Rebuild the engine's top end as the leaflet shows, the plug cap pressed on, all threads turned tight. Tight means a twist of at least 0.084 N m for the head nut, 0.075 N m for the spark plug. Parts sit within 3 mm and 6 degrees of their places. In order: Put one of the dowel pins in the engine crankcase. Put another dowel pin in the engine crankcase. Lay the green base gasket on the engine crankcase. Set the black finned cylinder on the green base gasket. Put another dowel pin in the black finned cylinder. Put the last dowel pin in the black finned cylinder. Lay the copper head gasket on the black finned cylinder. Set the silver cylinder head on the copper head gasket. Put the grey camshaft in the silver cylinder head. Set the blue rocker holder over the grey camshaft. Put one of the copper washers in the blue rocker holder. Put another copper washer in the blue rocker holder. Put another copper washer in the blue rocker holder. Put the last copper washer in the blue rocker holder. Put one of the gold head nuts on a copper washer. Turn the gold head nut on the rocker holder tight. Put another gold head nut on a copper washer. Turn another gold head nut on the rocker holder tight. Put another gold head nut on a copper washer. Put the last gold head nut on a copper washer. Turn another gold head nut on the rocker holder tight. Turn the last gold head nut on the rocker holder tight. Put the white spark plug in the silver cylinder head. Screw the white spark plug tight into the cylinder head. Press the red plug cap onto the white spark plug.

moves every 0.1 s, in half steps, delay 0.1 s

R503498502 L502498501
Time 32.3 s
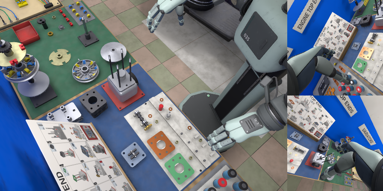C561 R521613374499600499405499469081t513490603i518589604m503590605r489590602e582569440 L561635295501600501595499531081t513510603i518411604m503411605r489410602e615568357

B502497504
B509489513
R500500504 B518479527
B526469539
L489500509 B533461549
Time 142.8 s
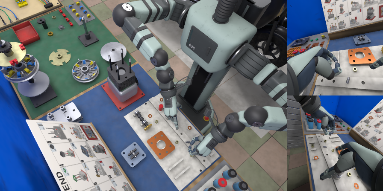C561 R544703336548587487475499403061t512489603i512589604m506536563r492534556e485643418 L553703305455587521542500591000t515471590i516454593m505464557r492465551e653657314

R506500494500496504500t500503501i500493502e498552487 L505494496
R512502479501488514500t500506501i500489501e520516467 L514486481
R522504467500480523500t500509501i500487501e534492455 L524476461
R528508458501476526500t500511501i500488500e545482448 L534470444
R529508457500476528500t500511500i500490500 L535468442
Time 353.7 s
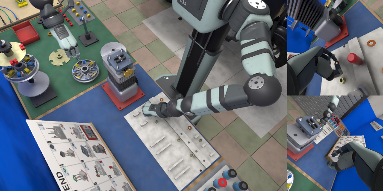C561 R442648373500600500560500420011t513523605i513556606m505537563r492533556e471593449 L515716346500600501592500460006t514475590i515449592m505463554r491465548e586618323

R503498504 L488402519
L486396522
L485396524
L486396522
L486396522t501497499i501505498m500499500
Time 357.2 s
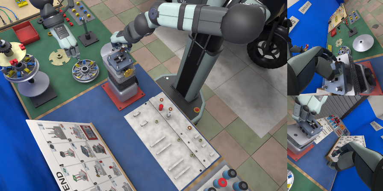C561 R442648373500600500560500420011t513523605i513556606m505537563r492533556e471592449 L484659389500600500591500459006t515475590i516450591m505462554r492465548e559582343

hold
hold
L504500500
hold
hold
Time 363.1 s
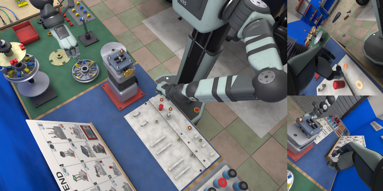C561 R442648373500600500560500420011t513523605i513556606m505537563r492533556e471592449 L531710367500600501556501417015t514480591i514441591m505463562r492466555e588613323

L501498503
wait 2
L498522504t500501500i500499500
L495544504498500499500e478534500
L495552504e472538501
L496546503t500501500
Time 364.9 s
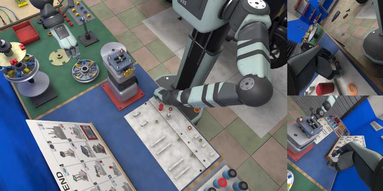C561 R442648373500600500560500420011t513523605i513556606m505537563r492533556e471593449 L529723368500600501556501417011t515477590i514444591m505463562r492466555e582622323

Li500504501
Lt500498500i501504501
Lt500497500i500504500
Lt500497500i500504500
Lt500501500i500501500
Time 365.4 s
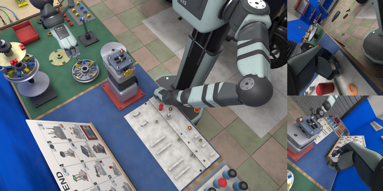C561 R442648373500600500560500420011t513523605i513556606m505537563r492533556e471592449 L529723368500600501556501417006t514474590i515449591m505463562r492466555e582622323

Lt500498499i500503499m500500499r500500499
Lm500500497r500500497
Lt501496499i501504499
L504492500m500500497
L503484499m500500497r500500498
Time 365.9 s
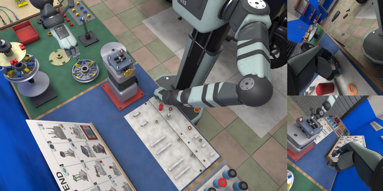C561 R442648373500600500560500420011t513523605i513556606m505537563r492533556e471593449 L529723368500600501556501417006t515475590i515449591m505463559r492466553e582622323

L501486503i500504498r500500498
hold
Lt500495498m500500498r500499498
hold
L500496500
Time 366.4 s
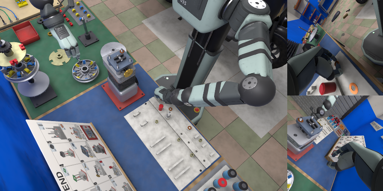C561 R442648373500600500560500420011t513523605i513556606m505537563r492533556e471592449 L530721368500600501556500417006t515475591i515450591m505463556r492466550e583621323

L500484500
L499466502500498500500m500499499r500499499
L489444503500492500500
L478424504500484500500
L469408504500478500500e522456500
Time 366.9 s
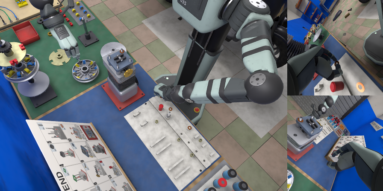C561 R442648373500600500560500420011t513523605i513556606m505537563r492533556e471592449 L528712368500600500560500420006t514475591i515450591m505462554r492464548e585616323

L465400502500472500500
L462398503500470500500
L460398504500472500500
L460398504500472500500
L462398503500472500500
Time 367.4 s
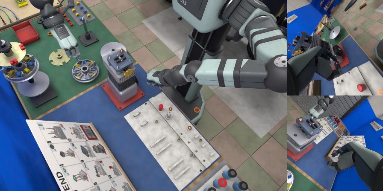C561 R442648373500600500560500420011t513523605i513556606m505537563r492533556e471592449 L518686368500600500578500437006t514475591i515450591m505462554r492464548e590603324

L464402504500472500500e496452516
L466412505500474500500
L471434503500478500500
L477454501500484500500
L480464503500486500500
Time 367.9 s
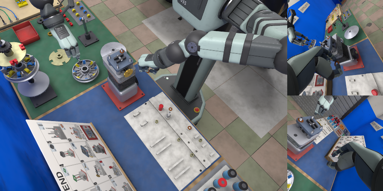C561 R442648373500600500560500420011t513523605i513556606m505537563r492533556e471592449 L509664368500600500590500457006t514475591i515450591m505462554r492464548e589590329

L478470502500482500500
L470476502500476500500
L461480502500470500500
L453480503500466500500
L451480504499464502500
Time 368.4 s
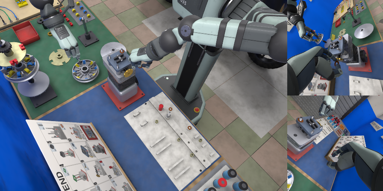C561 R442648373500600500560500420011t513523605i513556606m505537563r492533556e471592449 L500657368501600500598500478006t514475591i515450591m505462554r492464548e583583333

L451482504499464502500
L451482504500464500500
L451482504500462500500
L453484503500464500500e443488536
L462492503500472500500
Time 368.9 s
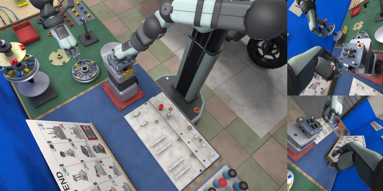C561 R442648373500600500560500420011t513523605i513556606m505537563r492533556e471592449 L486652368500600500599500512006t514475591i515450591m505462554r492464548e569576342

L474504502499478502500
L484518501499484502500
L490526502500490500500
L496518500
hold
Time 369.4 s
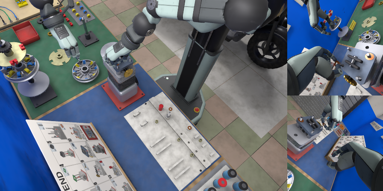C561 R442648373500600500560500420011t513523605i513556606m505537563r492533556e471592449 L480656369501600500596499528006t514475591i515450591m505462554r492464548e559577347

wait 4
L504500502
hold
hold
L504498502
hold
hold
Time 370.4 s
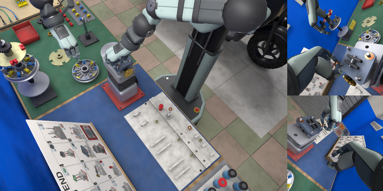C561 R442648373500600500560500420011t513523605i513556606m505537563r492533556e471592449 L480656369500600500596500528006t514475591i515450591m505462554r492464548e559577347

L504506502500498500500
L503514504
L503516504
L502512501
hold
hold
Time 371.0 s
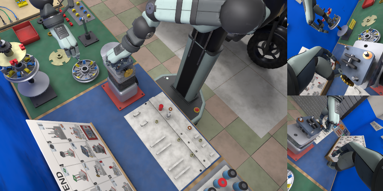C561 R442648373500600500560500420011t513523605i513556606m505537563r492533556e471592449 L480659369500600500596499529006t514475591i515450591m505462554r492464548e558578347

hold
L502510501
L502520501
L502516501
hold
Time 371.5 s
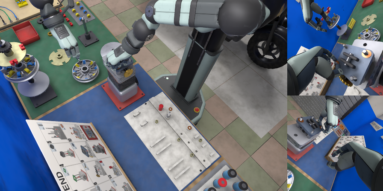C561 R442648373500600500560500420011t513523605i513556606m505537563r492533556e471592449 L480661369501600500596499529006t514475591i515450591m505462554r492464548e557579347

hold
Lt500496498i500503499
Lt500499500i500501500
Lt500501500i500499500
hold
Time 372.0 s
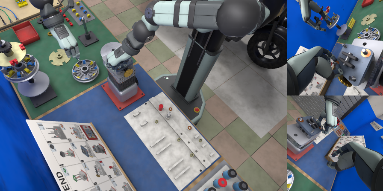C561 R442648373500600500560500420011t513523605i513556606m505537563r492533556e471592449 L480662369500600500596499529006t514475591i515450592m505462554r492464548e557580347

Lt500502500i500498500
hold
Lt500504500i500496500
Lt500505500i499492500m500501502r500501502
Li499493500m500501504r500501504
Lt500501500i499496500m500501506r500501505
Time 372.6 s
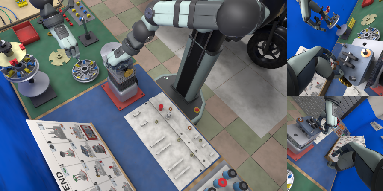C561 R442648373500600500560500420011t513523605i513556606m505537563r492533556e471592449 L480662369501600500596499529012t514479591i515445591m505462555r492465549e557580347

L502496501m500500505r500501504
L502478501i500501500m500500504r500501503
L502460501
L504456502
L509462500500504500500r500500501
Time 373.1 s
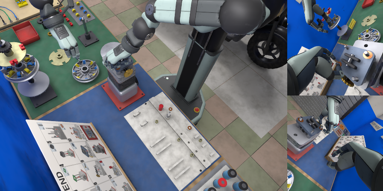C561 R442648373500600500560500420011t513523605i513556606m505537563r492533556e471592449 L480658369500600500596500529015t514480591i514442591m505463562r492466555e558578347

L517476498500512500500
L525490495500518500500
L531500493500520500500e532514469
L535506493500524500500
L550514490500536500500
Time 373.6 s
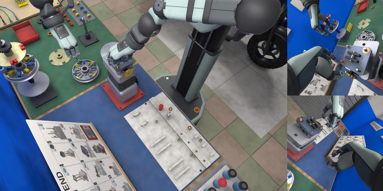C561 R442648373500600500560500420011t513523605i513556606m505537563r492533556e471592449 L485653368500600500598500517014t514480591i514442591m505463562r492466556e566576344

L563520488500546500500
L568524486500548500500
L564524486500546500500
L549520492500536500500
L536516496500528500500
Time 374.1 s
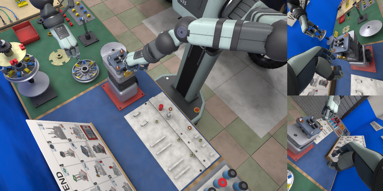C561 R442648373500600500560500420011t513523605i513556606m505537563r492533556e471592449 L500658364500600500598500479014t514480591i514442591m505463562r492466556e583584332

L529514497500522500500
L527516496500522500500
L531524496500522500500
L537534494500524500500
L548552491501534498500e523544482
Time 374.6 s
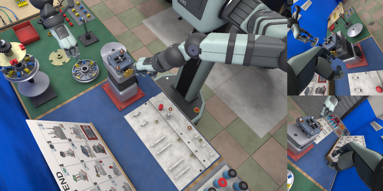C561 R442648373500600500560500420011t513523605i513556606m505537563r492533556e471592449 L508664362500600500590501457014t514480591i514442591m505463562r492466556e592590329

L556572488501542498500e521550482
L561584487500546500500
L561588487497546501500
L560588488498546499500
L559588490498546499500
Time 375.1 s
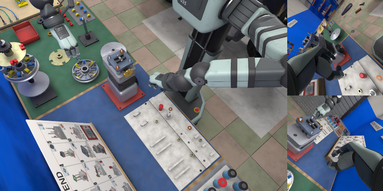C561 R442648373500600500560500420011t513523605i513556606m505537563r492533556e471592449 L523683359500600501568501427014t514480591i514442591m505463562r492466556e597601325

L559590490500544500500
L557588489500544500500
L548572491500536500500
L537552494498528499500
L522528498497516501500
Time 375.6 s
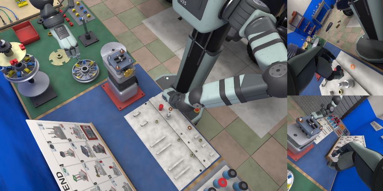C561 R442648373500600500560500420011t513523605i513556606m505537563r492533556e471592449 L538706355501600501535501406014t514480591i514442591m505463562r492466556e591608323

hold
hold
hold
hold
hold
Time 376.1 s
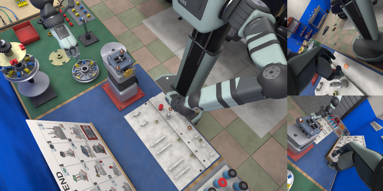C561 R442648373500600500560500420011t513523605i513556606m505537563r492533556e471592449 L540710355500600500528500404014t514480591i514442591m505463562r492466556e590609323

L499498502
L498498504
hold
L501500503
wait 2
L500522504t500501500i500498500e489524499
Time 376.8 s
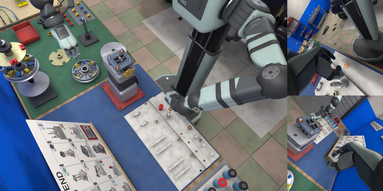C561 R442648373500600500560500420011t513523605i513556606m505537563r492533556e471592449 L540710355500600500528500404014t514480591i514442591m505463562r492466556e589609323

L502544505e483538498
L502550505e476534499
L500544504
L502536505
L503526504
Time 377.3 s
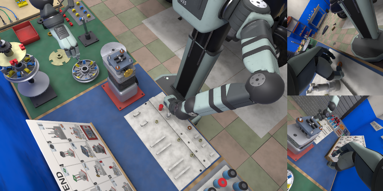C561 R442648373500600500560500420011t513523605i513556606m505537563r492533556e471592449 L540721355500600500528500404016t514480591i514440591m505463562r492466556e586616323

L503514504
L501504503
hold
Lt500501500
Lt500499500i500501501
Lt500495500i500504501
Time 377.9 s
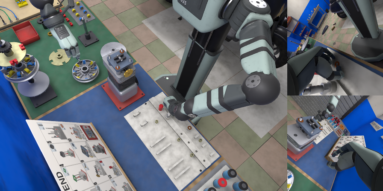C561 R442648373500600500560500420011t513523605i513556606m505537563r492533556e471592449 L540723356500600500528500404016t514481590i514441590m505463562r492466556e584618323

hold
Li500504501
Li500504501
Li500504501
Lt500498500i500504501
